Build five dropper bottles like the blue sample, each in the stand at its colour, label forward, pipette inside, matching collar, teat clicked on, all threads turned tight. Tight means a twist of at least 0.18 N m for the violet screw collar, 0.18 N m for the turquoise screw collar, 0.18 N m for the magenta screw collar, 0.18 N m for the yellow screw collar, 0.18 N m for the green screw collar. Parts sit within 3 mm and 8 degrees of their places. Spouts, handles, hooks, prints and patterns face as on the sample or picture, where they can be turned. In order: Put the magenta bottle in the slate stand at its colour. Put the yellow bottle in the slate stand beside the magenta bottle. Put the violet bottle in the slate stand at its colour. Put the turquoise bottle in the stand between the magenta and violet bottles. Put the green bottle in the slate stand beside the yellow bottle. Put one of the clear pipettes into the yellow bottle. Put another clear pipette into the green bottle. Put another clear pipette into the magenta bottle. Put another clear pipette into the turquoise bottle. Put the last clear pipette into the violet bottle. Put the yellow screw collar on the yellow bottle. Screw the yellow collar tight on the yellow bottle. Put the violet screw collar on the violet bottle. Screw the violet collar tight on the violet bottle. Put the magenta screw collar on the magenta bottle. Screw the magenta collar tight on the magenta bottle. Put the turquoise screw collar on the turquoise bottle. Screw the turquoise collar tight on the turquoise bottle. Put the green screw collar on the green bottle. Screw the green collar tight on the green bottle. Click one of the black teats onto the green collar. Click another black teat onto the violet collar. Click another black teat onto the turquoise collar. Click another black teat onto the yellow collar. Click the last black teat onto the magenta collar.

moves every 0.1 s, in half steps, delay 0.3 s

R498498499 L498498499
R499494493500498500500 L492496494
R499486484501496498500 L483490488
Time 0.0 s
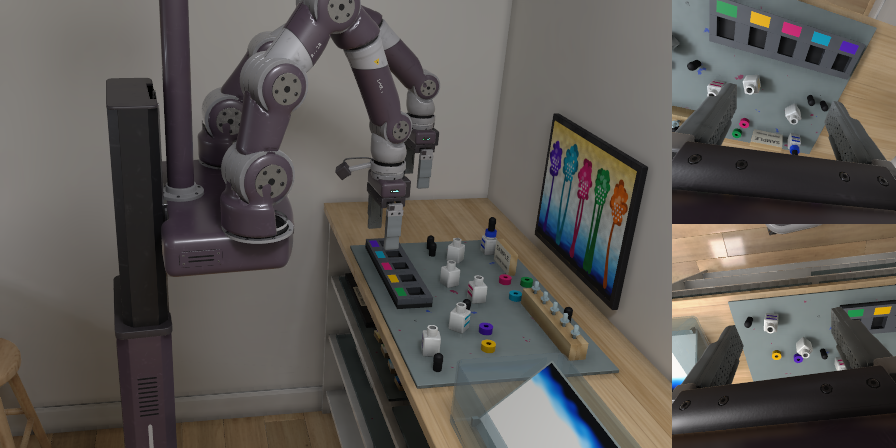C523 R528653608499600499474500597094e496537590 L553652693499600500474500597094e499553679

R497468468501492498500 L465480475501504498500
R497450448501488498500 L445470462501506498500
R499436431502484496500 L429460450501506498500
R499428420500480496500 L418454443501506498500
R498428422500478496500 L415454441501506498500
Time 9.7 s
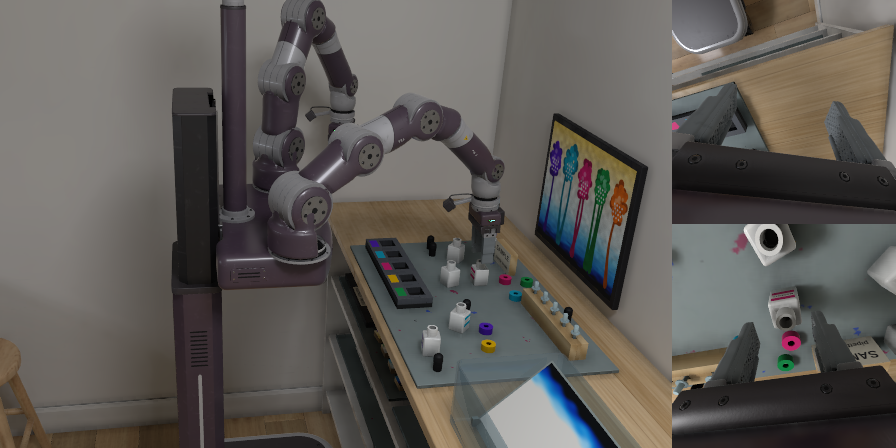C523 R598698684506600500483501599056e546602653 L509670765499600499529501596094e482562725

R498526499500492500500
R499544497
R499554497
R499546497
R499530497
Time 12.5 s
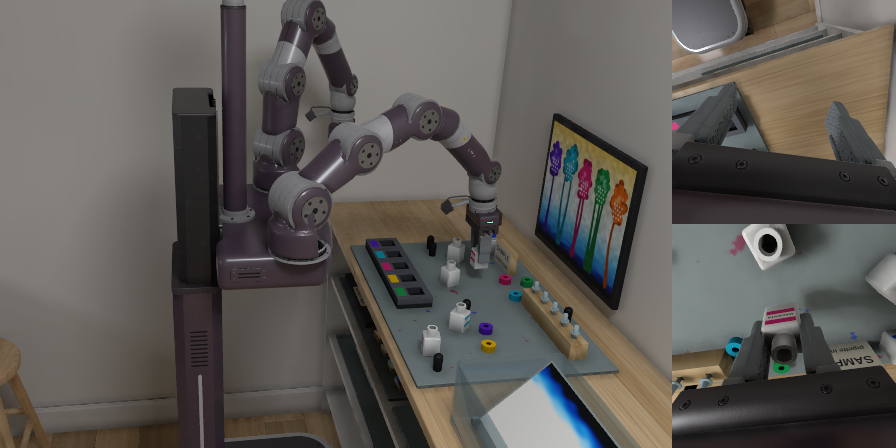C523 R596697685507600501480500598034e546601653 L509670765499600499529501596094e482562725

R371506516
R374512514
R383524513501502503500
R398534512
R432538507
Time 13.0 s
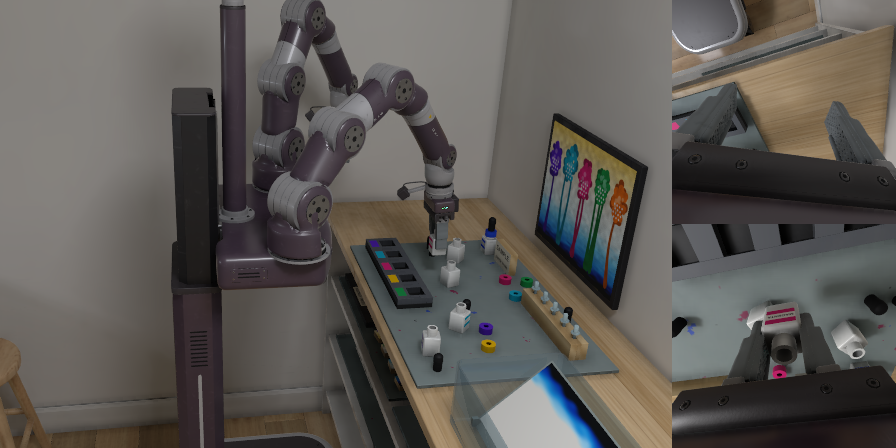C523 R564694689507600500481501598034e527585655 L509670765499600499529501596094e482562725

R465534502
R487520500
hold
R499500497
hold
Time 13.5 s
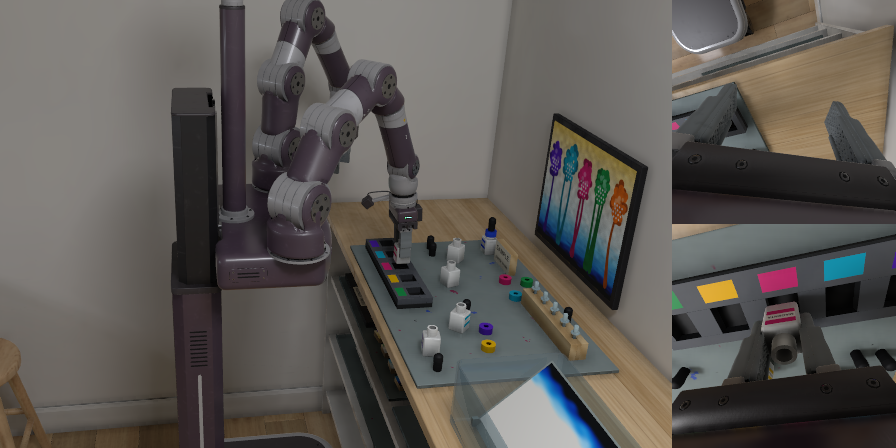C523 R549702691506600500482501598034e522586660 L509670765499600499529501596094e482562725

R499500497
R498504499
R498508499
R498510499
R498510499
R498508499
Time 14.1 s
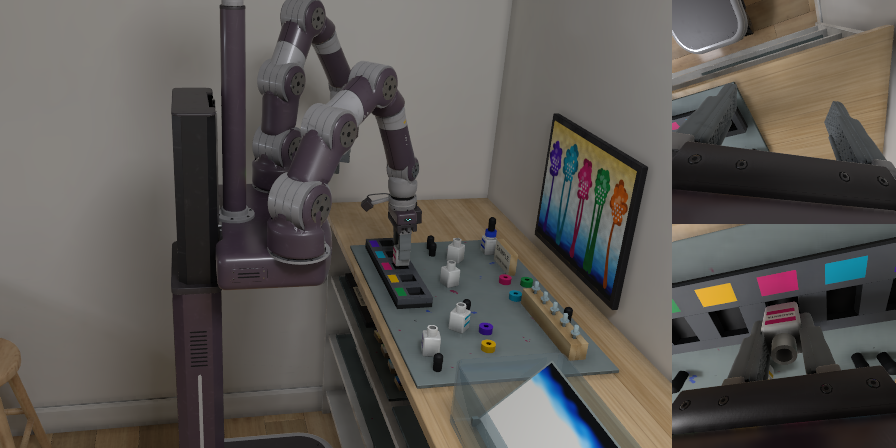C523 R549703691506600501482501598034e522587661 L509670765499600499529501596094e482562725

R499508497
R499510497
R499510497
R499510497
R499508497
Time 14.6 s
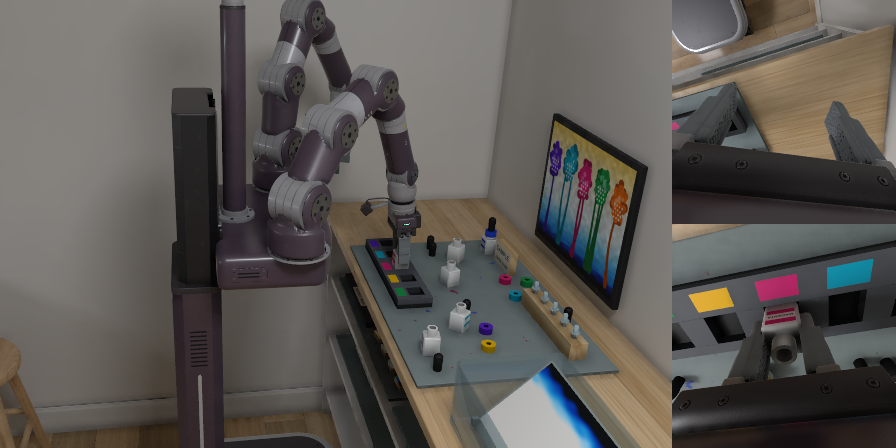C523 R549706691506600500482501598034e523589662 L509670765499600499529501596094e482562725

hold
hold
R498500499500500500512
hold
hold
R501498498
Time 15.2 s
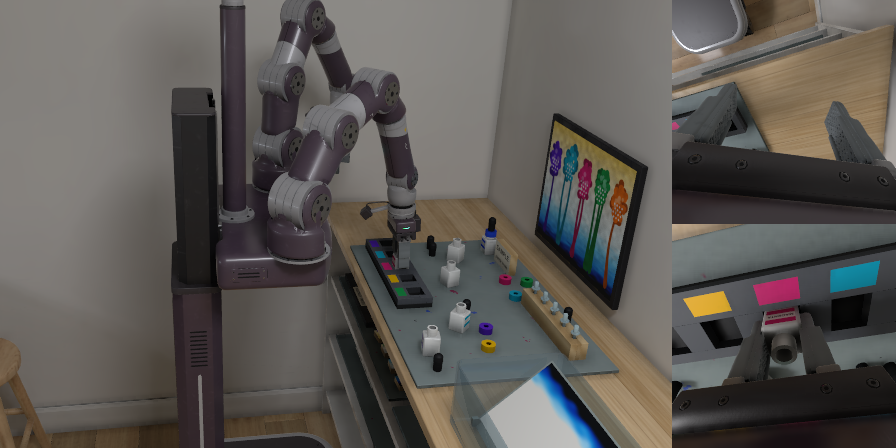C523 R549708691506600501482501598034e524590663 L509670765499600499529501596094e482562725

R501496498
R499484497
R499470497
R499452497
R501442496
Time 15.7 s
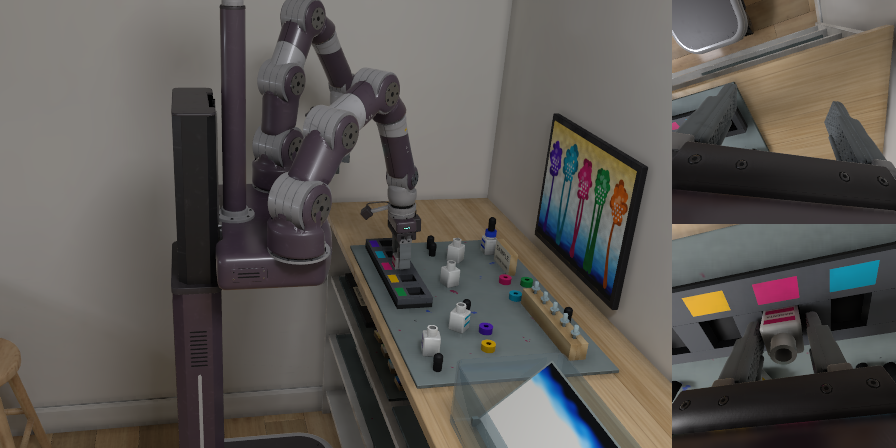C523 R549708691506600500482501598046e524590662 L509670765499600499529501596094e482562725

R516450491500494500500
R537470486499488502510
R568488476498480506500
R592502467498474506500
R600510464498470506500
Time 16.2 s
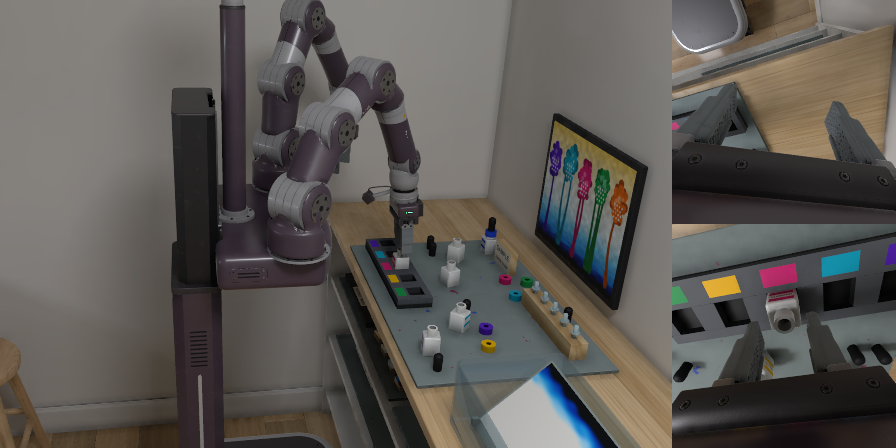C523 R550697691506600501480501598046e521583658 L509670765499600499529501596094e482562725

R593512465498472506500
R569510474497480503500
R542506483498488499500
R520502490
R506500496500498500500
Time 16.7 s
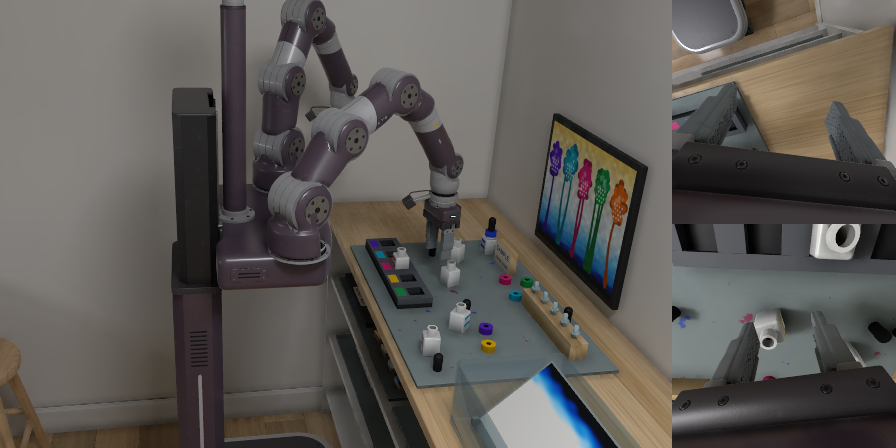C523 R574697683499600500457500590056e537591652 L509670765499600499529501596094e482562725

hold
hold
R499512497501498498500
R499526496501496498500
R499544496
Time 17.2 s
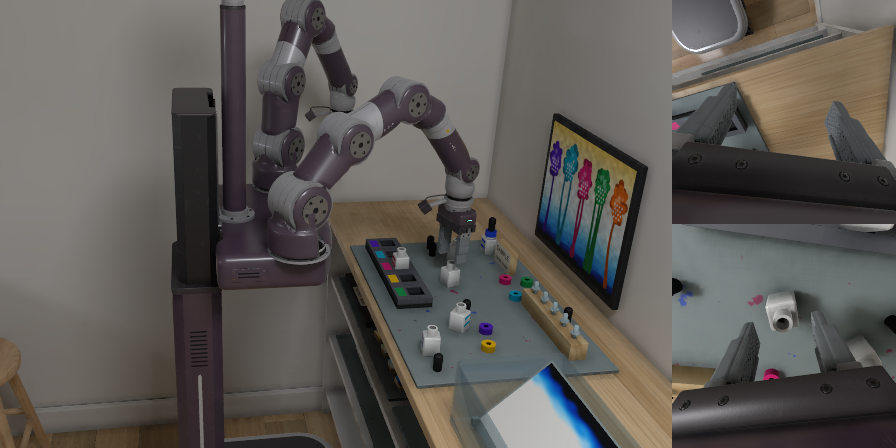C523 R578698681499600499453500588056e539592652 L509670765499600499529501596094e482562725

R499554497
R499548497
R499530497
R499512497
hold
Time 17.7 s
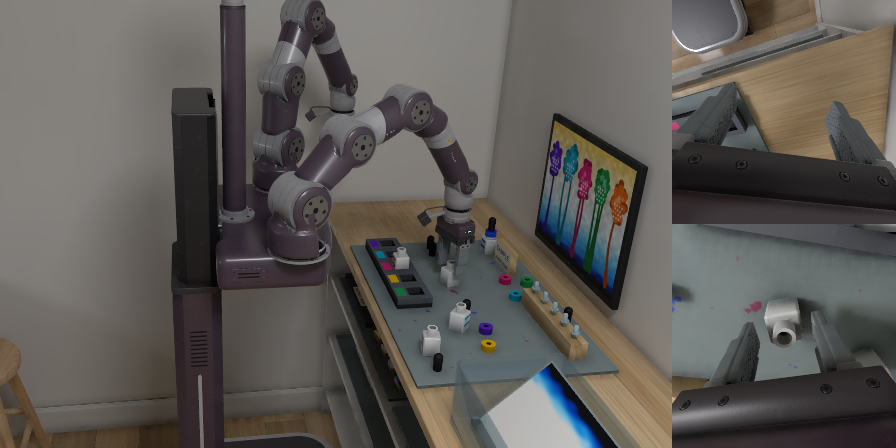C523 R579707681499600499452500588056e541598654 L509670765499600499529501596094e482562725

R498498499
R498498499500500500472
hold
R499498497
hold
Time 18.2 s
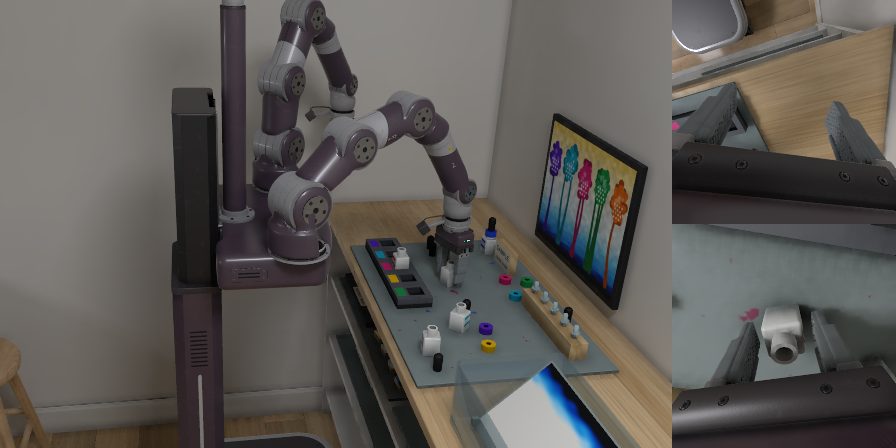C523 R579711681499600500452500588056e542601655 L509670765499600499529501596094e482562725

hold
hold
R497484497500498500490
R494468498500494500500
R480454495500478500500
R465450490500458500500
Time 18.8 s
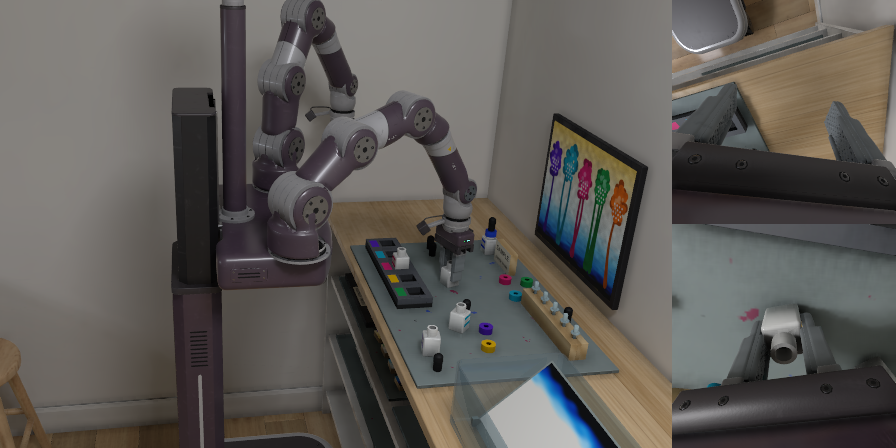C523 R579711681499600499452500588035e542601655 L509670765499600499529501596094e482562725

R446460485500432500500
R434476483500414500500
R426488482499404502500
R426496482497404501500e471468503 Le500502500
R434502483499414502500
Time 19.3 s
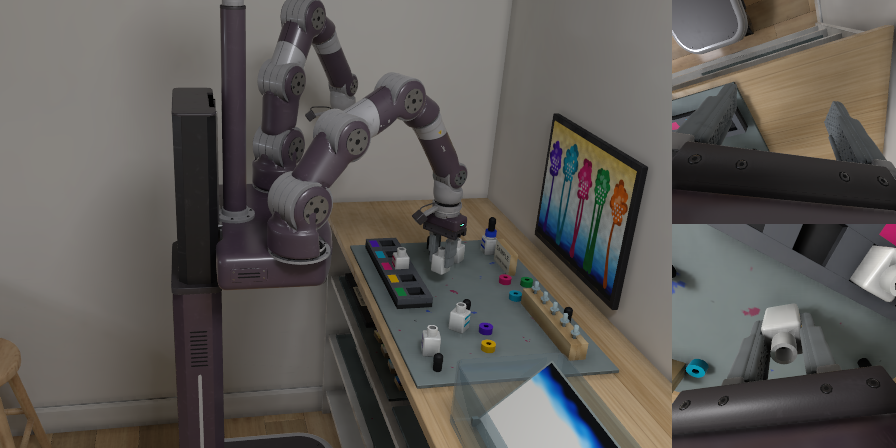C523 R570701679500600500422500563034e536590652 L509670765499600499529501596094e482562725

R444508484499428502500
R460510488500450500500
R477508494500470500500
R489506496500486500500
hold
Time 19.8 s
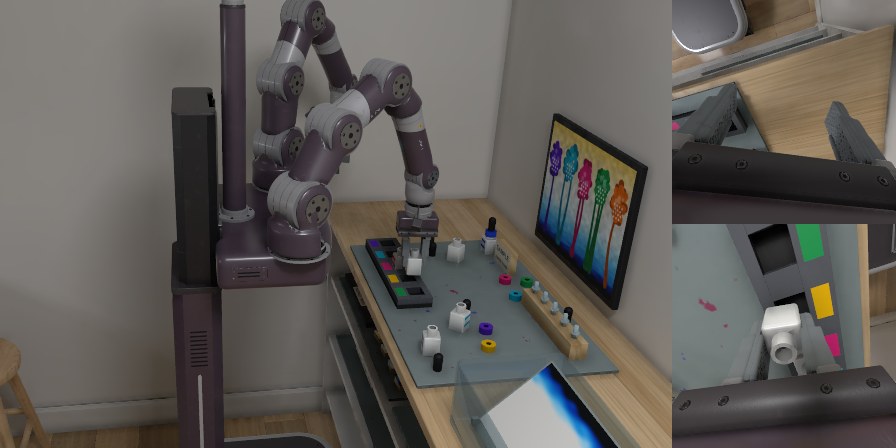C523 R553701675500600499401500488034e528583652 L509670765499600499529501596094e482562725

hold
hold
R499502497
R499506497
R499508497
R499510497
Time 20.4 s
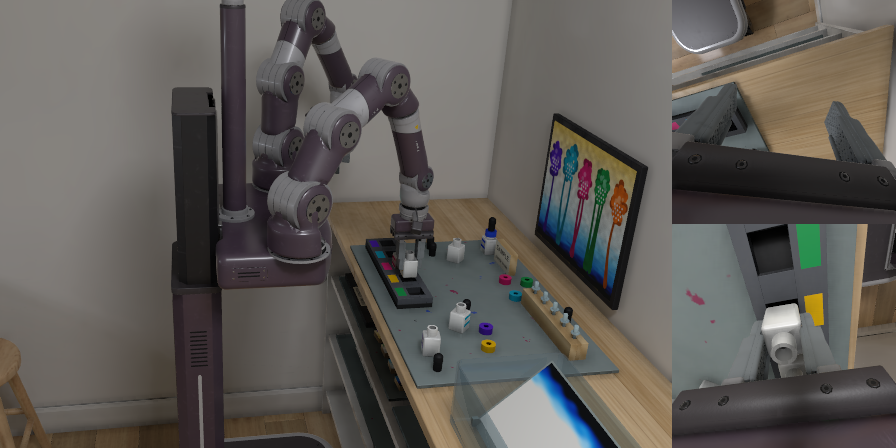C523 R552702675500600499402500482034e528583652 L509670765499600499529501596094e482562725

R499510497
R499510497
R499510497
R499512497
R499510497
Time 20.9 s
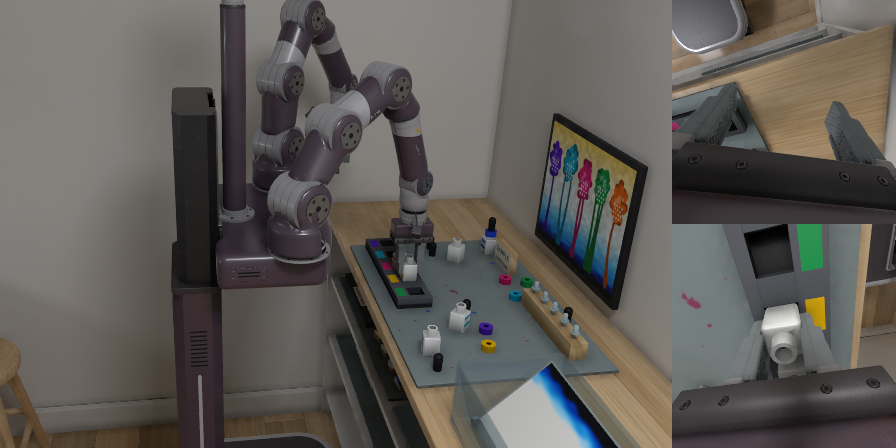C523 R552705675500600499402500482034e529585653 L509670765499600499529501596094e482562725

R499510497
R499506497
hold
R499500497
hold
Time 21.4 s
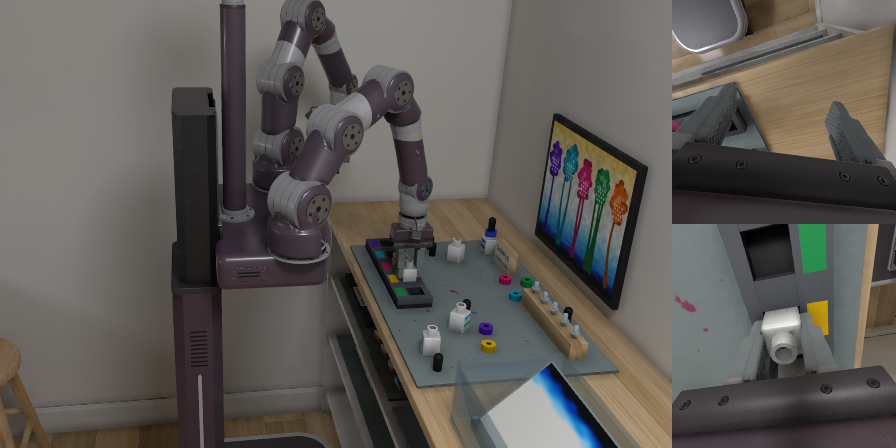C523 R551708675499600499402499482034e530587655 L509670765499600499529501596094e482562725

R499500497500500500512
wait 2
R499488497
R499474497
R499458497
R499446497
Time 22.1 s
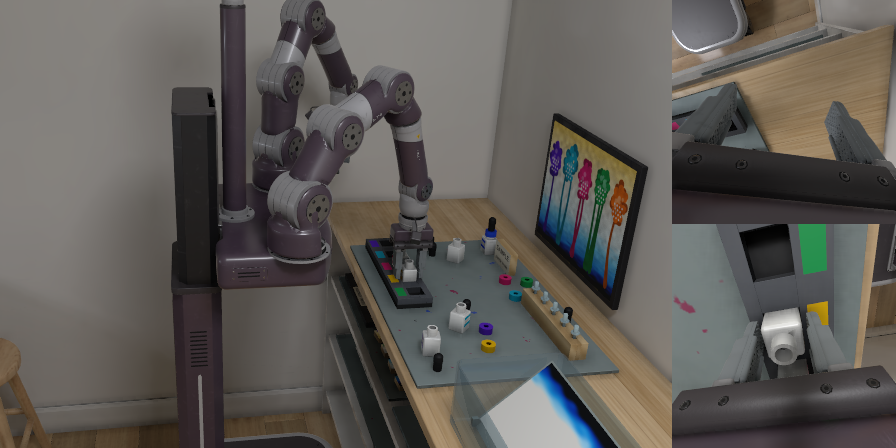C523 R552708675499600499402499482046e530588655 L509670765499600499529501596094e482562725

R500450489500506500500
R500466477500514500510
R502482454498530499500
R505490432497546501500
R507496409497562501500
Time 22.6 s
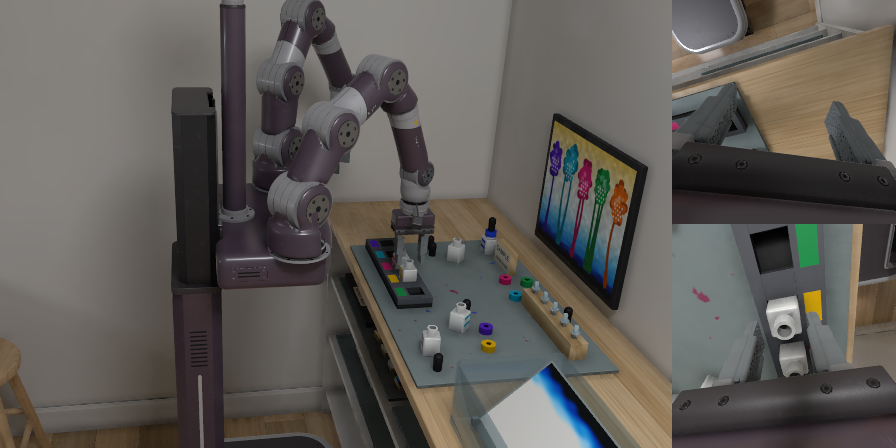C523 R552697673500600499401500485046e525579649 L509670765499600499529501596094e482562725

R507502390497576501500
R508504377496584501500
R508504376495584502500
R508504377495584502500
R508506377495584502500
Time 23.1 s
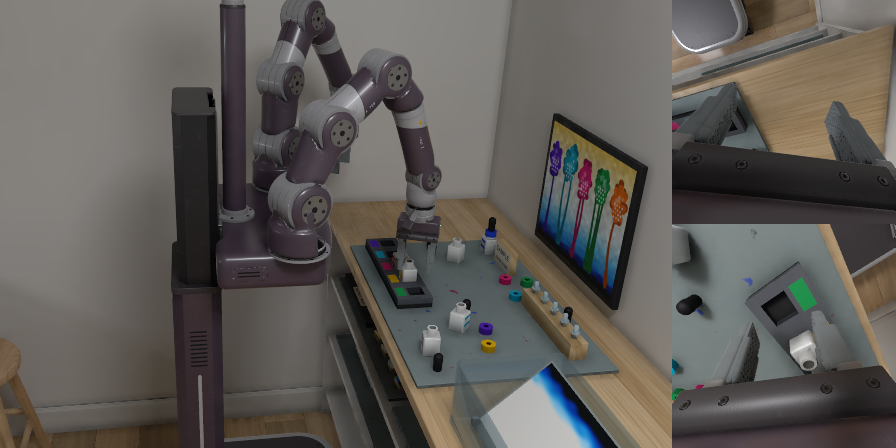C523 R553696652498600498407499537056e528575635 L509670765499600499529502596094e482562725

R508504377495586502500
R506504381497584503500
R506504394497574501500
R504504410497562501500
R504502436497544501500
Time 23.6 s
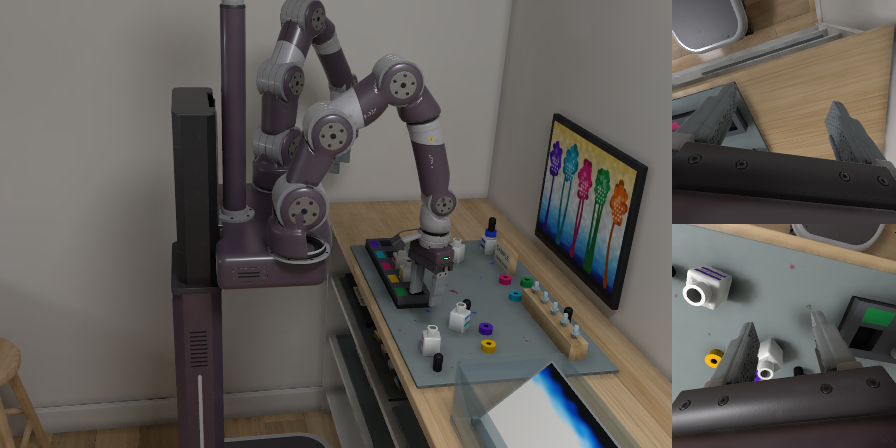C523 R555697623494600498453499588056e532575620 L509670764499600499529501596094e482562725

R501502460497528501500
R501500479497514501500
hold
hold
R498500499
